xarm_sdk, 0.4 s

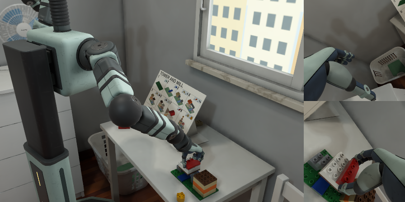R 254 -478 85, 1 -1 -100, 96 -28 1, 57, tips 12 5 104, 20 75 106, 4 75 105, -9 36 47. L 274 390 466, 0 0 -100, -100 0 0, 81, tips 13 10 103, 18 -89 104, 3 -90 105, -11 -90 102. Base. Camera -511 -960 792, 67 61 -43, 67 -75 -1
right.set_servo_cartesian([254.2, -478.0, 85.2, 179.3, 0.5, 73.9])
right.set_gripper_position(602)
right.move_thumb(12.0, 5.4, 104.5)
right.move_index(20.0, 75.2, 105.5)
right.move_middle(4.4, 75.2, 104.7)
right.move_ring(-8.7, 36.5, 47.3)
left.set_servo_cartesian([274.0, 389.8, 466.3, -179.9, -0.1, -90.0])
left.set_gripper_position(850)
left.move_thumb(12.6, 10.3, 103.3)
left.move_index(17.7, -89.0, 104.3)
left.move_middle(3.3, -89.5, 105.3)
left.move_ring(-10.5, -90.1, 102.1)
base.move(0.0, 0.0, 0.0)

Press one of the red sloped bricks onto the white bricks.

right.set_servo_cartesian([251.1, -477.9, 72.5, 179.9, 0.3, 73.9])
right.set_gripper_position(444)
right.move_thumb(15.0, 41.2, 96.5)
right.move_index(19.1, 57.8, 104.4)
right.move_middle(4.7, 58.9, 102.6)
right.move_ring(-8.7, 36.5, 46.3)
left.set_servo_cartesian([274.8, 388.7, 466.5, -180.0, -0.1, -90.0])
base.move(0.1, 0.1, 0.0)
